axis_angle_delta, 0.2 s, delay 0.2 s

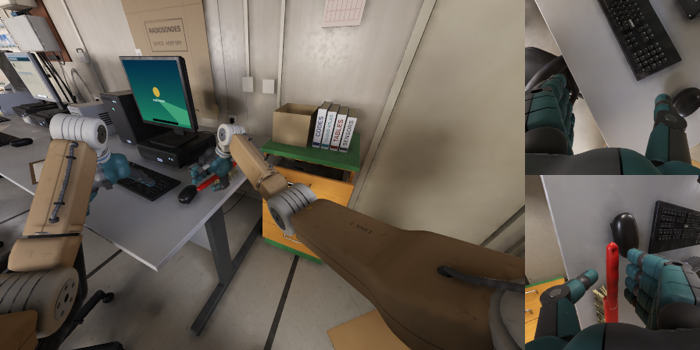R 801 -24 73, 35 38 -86, 64 57 52, 52, tips 0 -41 180, 43 36 184, 14 36 184, -14 36 184, -43 36 184. L 751 274 140, 42 19 -89, 30 -95 -7, 156, tips 0 97 180, 43 -93 183, 14 -93 183, -14 -93 183, -43 -93 183. Head -20 33. Camera 140 -29 515, 78 -29 -55, -34 -94 0

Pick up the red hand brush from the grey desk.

right position: 0.0 0.0 0.0; gripper: 3.8; thumb: 0.0 0.7 0.0; index: 0.0 -0.8 0.0; middle: 0.0 -0.8 0.0; ring: 0.0 -0.8 0.0; little: 0.0 -0.8 0.0
left position: 0.0 0.0 0.0
